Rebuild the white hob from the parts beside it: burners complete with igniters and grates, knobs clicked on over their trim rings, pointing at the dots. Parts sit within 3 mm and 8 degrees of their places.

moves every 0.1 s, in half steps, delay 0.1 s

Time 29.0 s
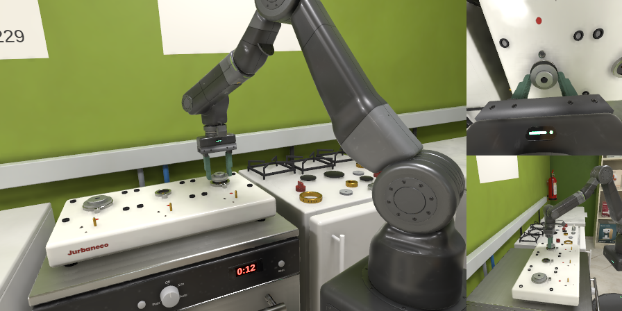C513 R483568474501600500407500464055e528457412

R502506499
hold
hold
hold
R502504499
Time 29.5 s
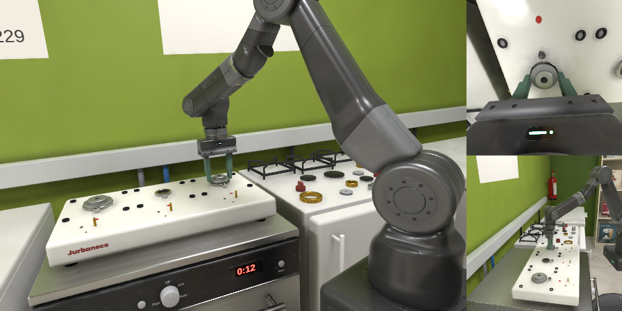C513 R483569474500600500407500464055e527458412

R502508499
hold
hold
R501500498500500500515
hold
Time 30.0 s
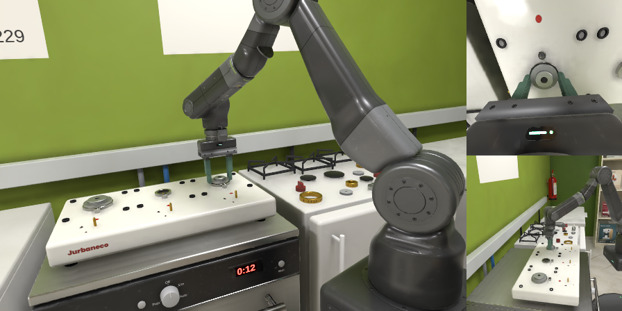C513 R483570474500600500407500464055e527458412

hold
hold
hold
R502500499
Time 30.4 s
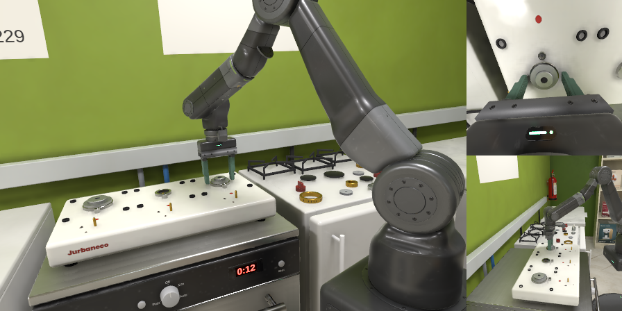C513 R483570474500600500407500464070e527458412

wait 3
R504472499
R513448500
R549440504
R590448508500500500488
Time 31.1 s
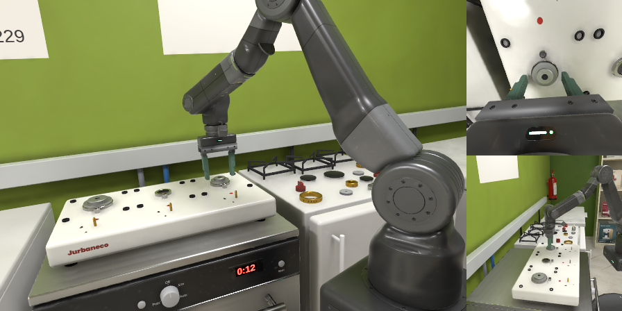C513 R485564474500600500407500464070e532454410

R621464514
R632480514
R636496513
R636502513
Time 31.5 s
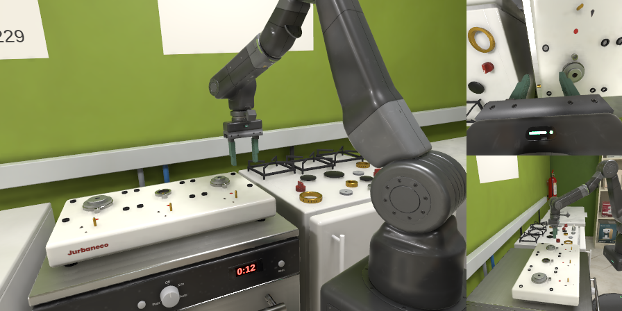C513 R510557477500600500407499464058e547448407

R636508515
R636512515
R638516513
R636518513
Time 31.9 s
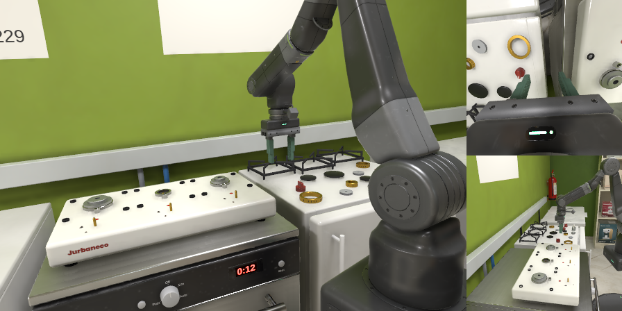C513 R539560480499600500407499464058e557446407

R636520513
R634522514
R634526514
R632530514
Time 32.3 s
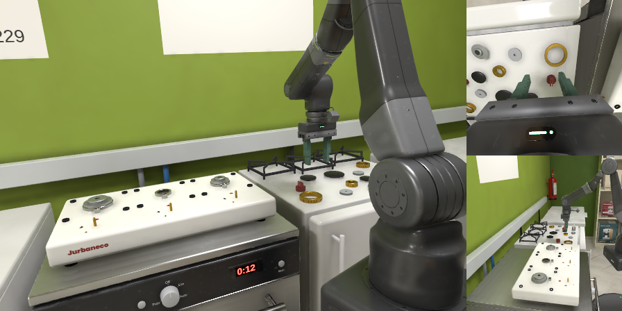C513 R567564482499600500407499464058e567446412

R632534514
R630538515
R621542512
R605544510
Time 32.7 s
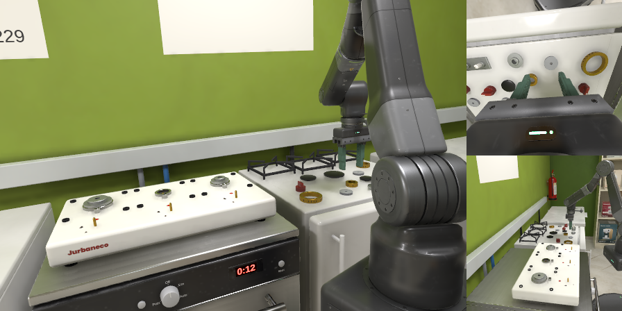C513 R595572485499600499407499464058e577451421

R576542508
R543536504
R517520501
hold
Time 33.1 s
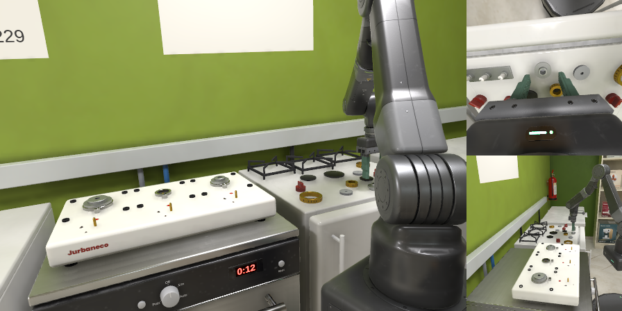C513 R609580486500600499407500464058e583455428

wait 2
R499500498
hold
R497500497
hold
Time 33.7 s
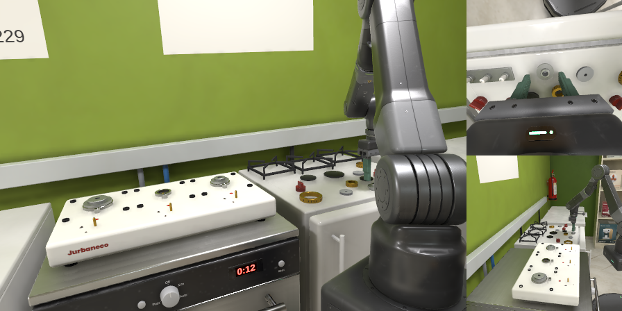C513 R609580487500600500407500464058e583455428

hold
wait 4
R499516498
R499532498
R499536498
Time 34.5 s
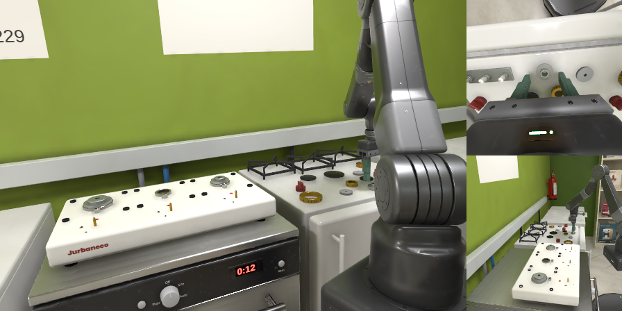C513 R609583486500600500407500464058e583456430

R498528499
R497514497
R499504498
hold
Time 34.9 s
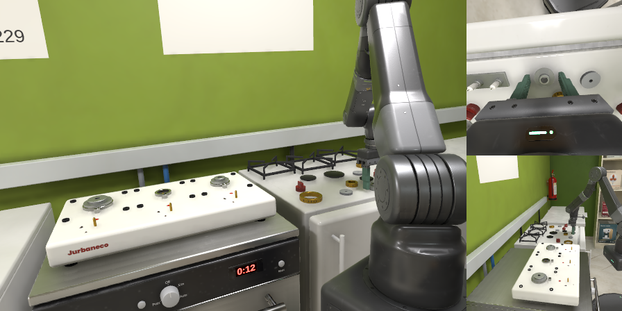C513 R609588486500600500407500464058e584458433

R499498498500500500460
R499498498500500500460
R499498498502500499460
hold
R499498498500500500460
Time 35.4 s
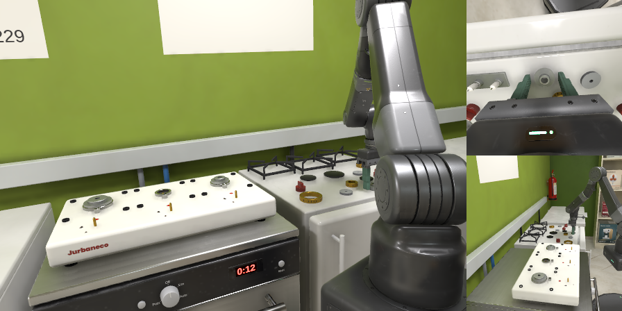C513 R609588487500600500407500464041e584458432

R499498498500500500490
R499500498500500500490
R499498498500500500490
R499498498
hold
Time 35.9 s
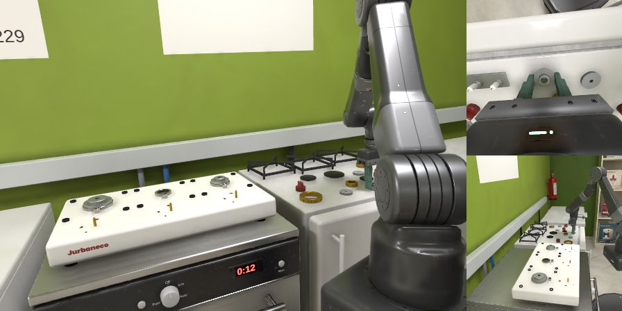C513 R609588487500600500407500464041e584458432

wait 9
R482482495
R457466490
R422458484
R396460479
R380462476
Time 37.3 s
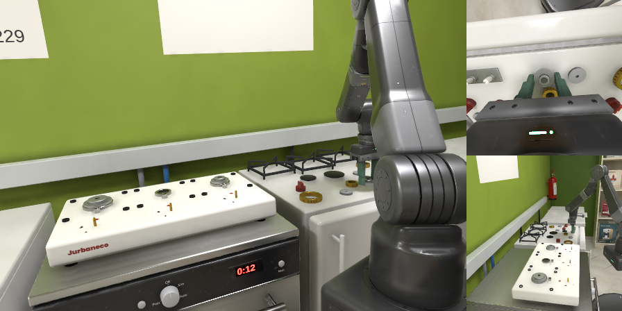C513 R597581485501600500407501464041e575453425

R375466475
R374468476
R374468476
R373470474
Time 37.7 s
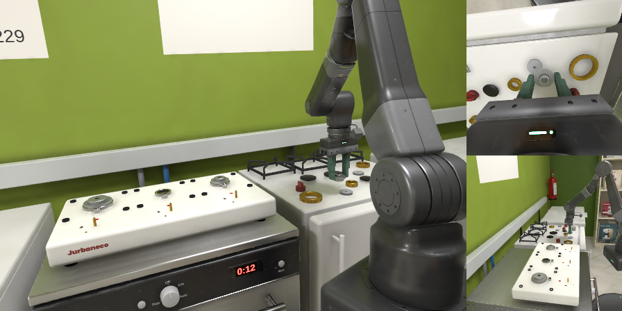C513 R571574480501600500407501464041e564448415

R374472476
R374474476
R374474476
R374474476
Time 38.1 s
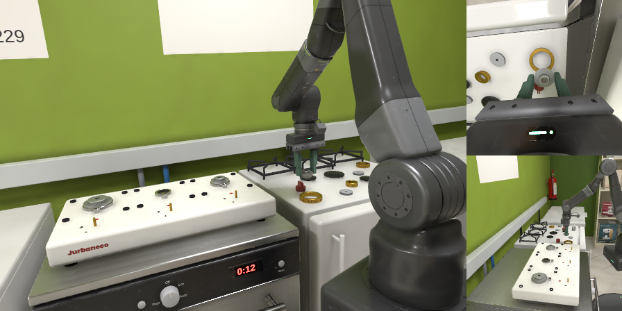C513 R544569475501600500407501464041e555446408

R372476476
R372478476
R372480476
R374480476
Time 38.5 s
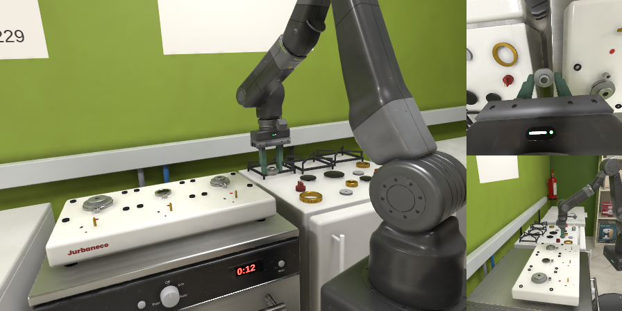C513 R517564471501600500407501464041e545447405

R372480476
R372482476
R372486476
R372488476
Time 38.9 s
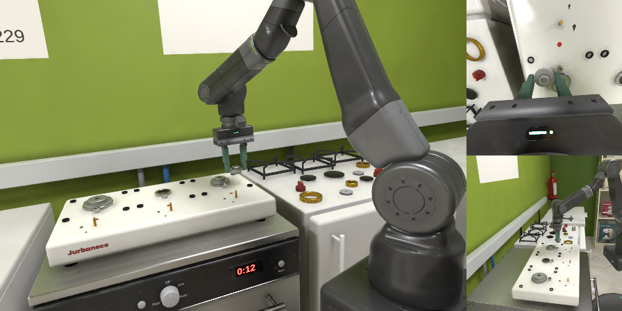C513 R489560466501600500407501464041e534451404

R372490476
R374494476
R376500477
R385510478
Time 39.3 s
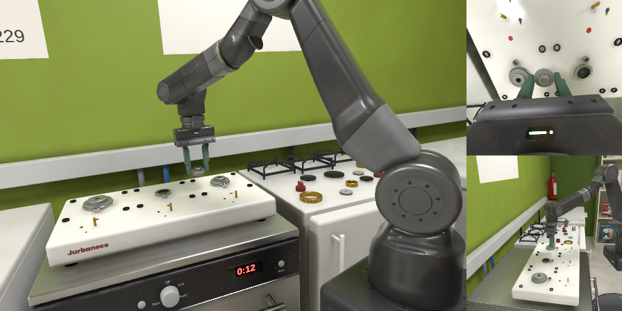C513 R462558461501600500407501464041e519459404

R400520480
R431528487
R464528492
R489518497
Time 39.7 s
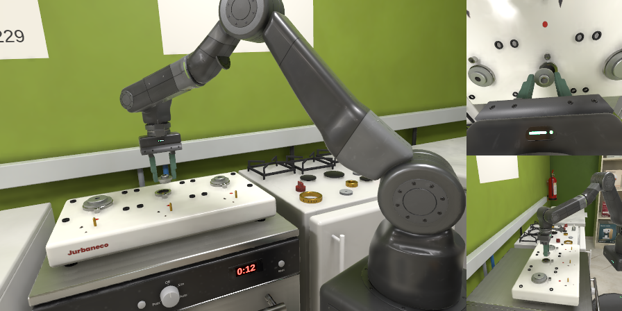C513 R443563458501600500407501464041e508467405

hold
hold
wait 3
R505498503
hold
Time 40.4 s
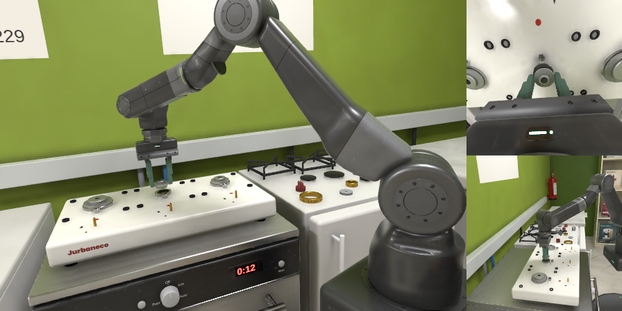C513 R442565458500600500407500464041e508468405

hold
R504496499
hold
hold
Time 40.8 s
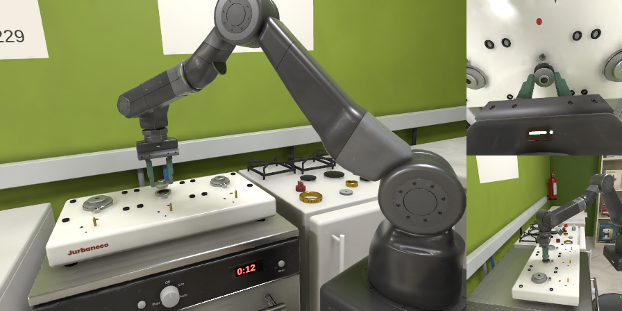C513 R442565458500600500407500464041e508468405

hold
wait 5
R502508499
R502516499
R502518499
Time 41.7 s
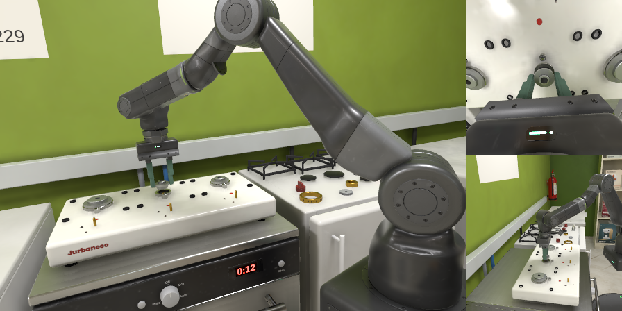C513 R442567458500600500407500464041e507468405

R502514499
hold
hold
R504498499
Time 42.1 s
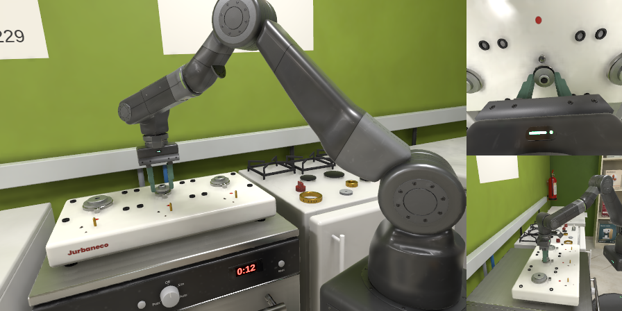C513 R442569458500600500407500464041e507469406

hold
hold
R502504499
R502508499
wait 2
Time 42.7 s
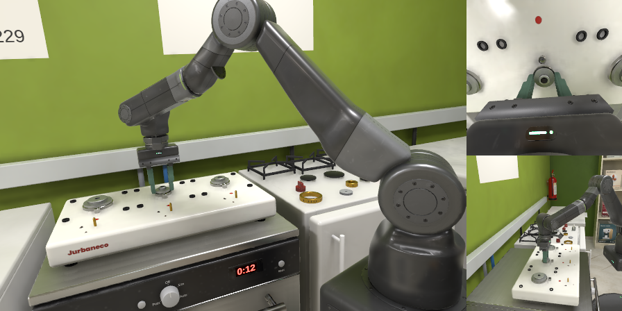C513 R442570458500600500407500464041e506469406

R502500499500500500515
hold
hold
hold
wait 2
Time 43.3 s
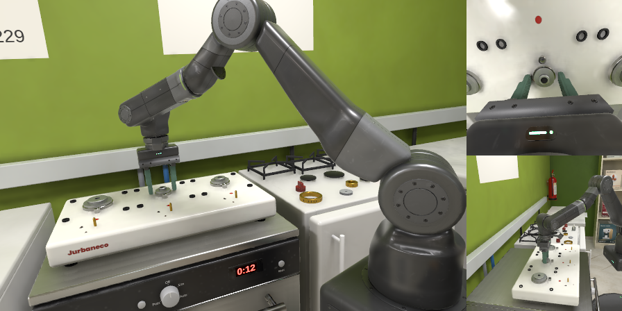C513 R442570458501600500407500464056e506469406

hold
hold
R504474501
R509448503
R526422511
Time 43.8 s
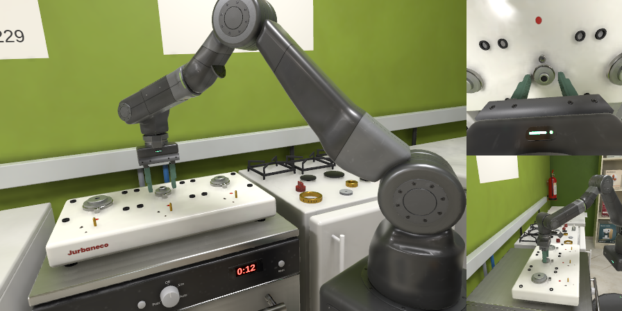C513 R443565458501600500407501464056e508468405

R547412523500500500514
R574420538
R595440551
R609460557
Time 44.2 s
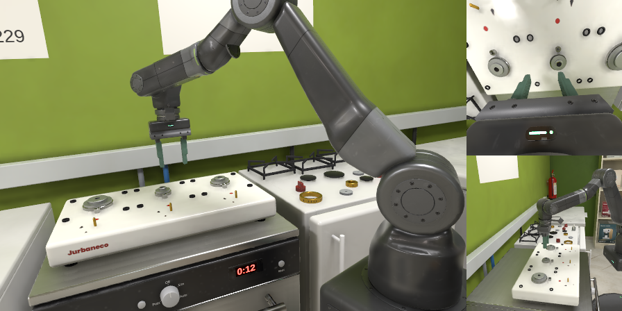C513 R457550465500600500407500464064e520459405

R614474560
R616486559
R616494559
R616500559
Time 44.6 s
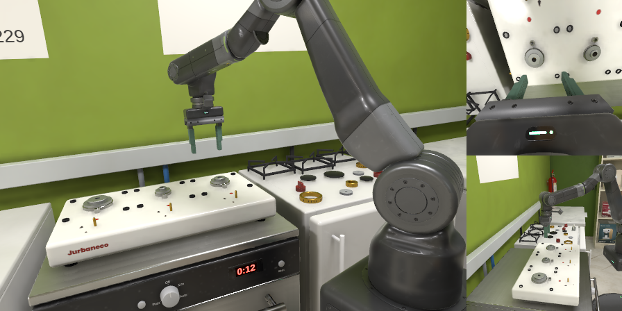C513 R481546478500600500407500464070e532454409

R614504560
R614506560
R614510560
R614514560
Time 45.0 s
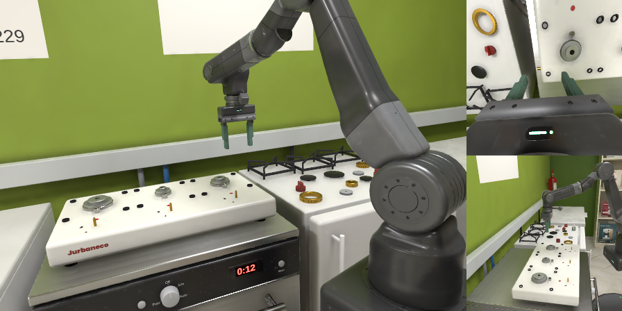C513 R505548491500600500407500464070e542452414

R614516560
R614518558
R614520558
R614520558
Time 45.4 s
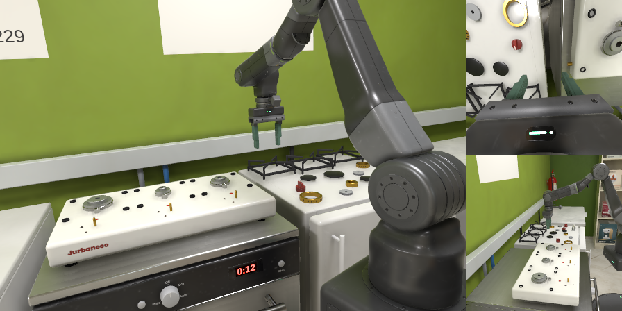C513 R530552504500600500407500464070e550454422

R612522558
R612524558
R612524558
R612526558
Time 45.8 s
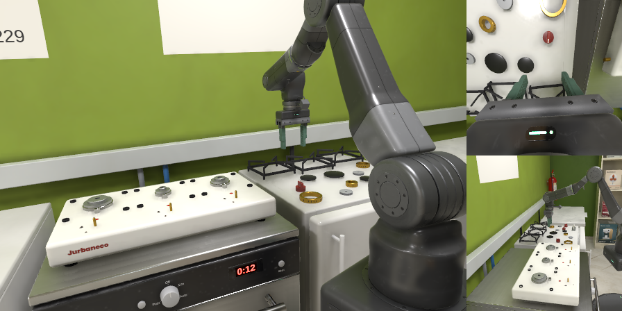C513 R554557516500600500407500464070e558459433

R611528556
R611528556
R609528557
R609530557
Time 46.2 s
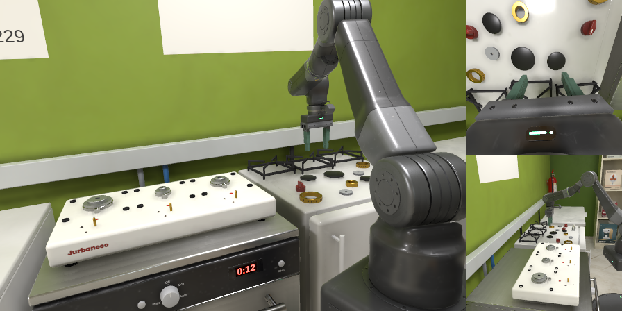C513 R578563529500600499407500464070e568468444

R609532555
R609532555
R609534555
R609536555
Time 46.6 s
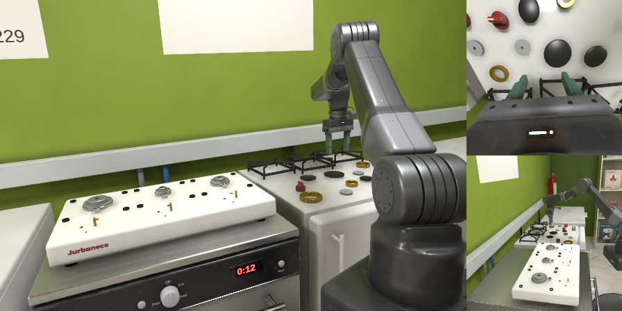C513 R601571541500600499407500464070e579481457

R607536556
R599534552
R589534544
R566528530502500501500
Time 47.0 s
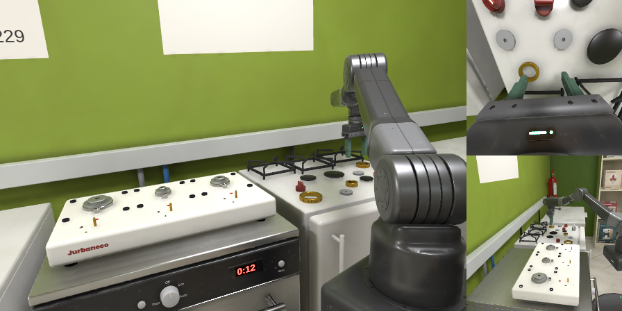C513 R623579552500600499407500464070e591501467

R541522519
R519508509
R504502501
hold
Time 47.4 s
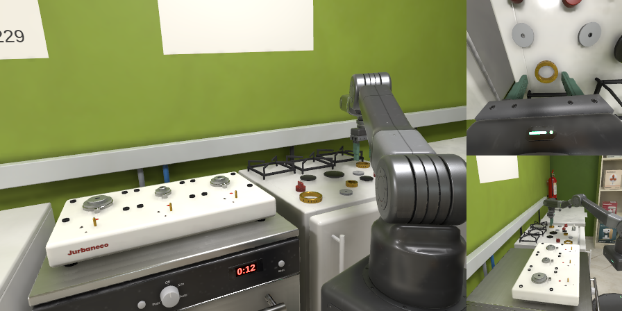C513 R628582555499600500407500464070e594508470

hold
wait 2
R497498497
R494498495
hold
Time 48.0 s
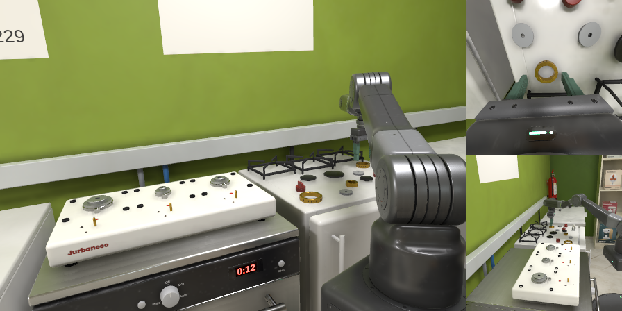C513 R628582555500600500407500464070e594508469

hold
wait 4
R497512497
R495526497
R495532497
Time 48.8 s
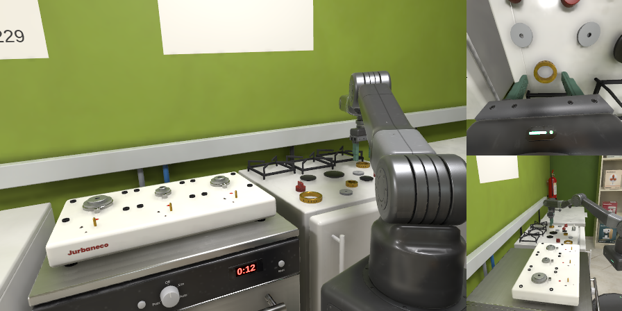C513 R628584555500600500407500464070e594508470

R499526496
R499514496
hold
hold
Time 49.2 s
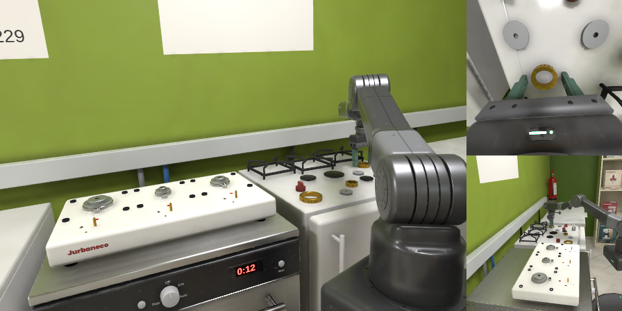C513 R627589555500600500407500464070e594510470

R499496498499500498460
R501498498499500498460
R499498498500500500460
R499498496500500500460
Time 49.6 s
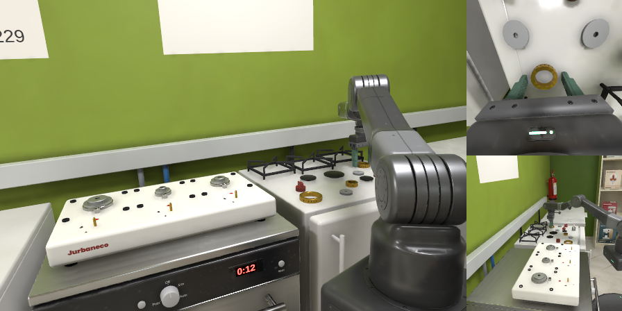C513 R627589555500600500407500464056e594510470

R499496496500500500490
R499496498500500500490
R501496498502500499490
hold
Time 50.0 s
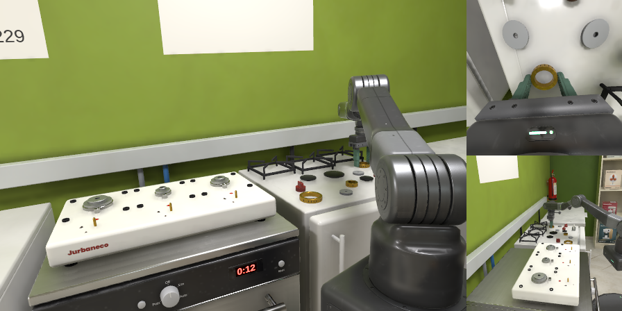C513 R627589555500600500407500464053e594510470

hold
hold
hold
hold
R481482487
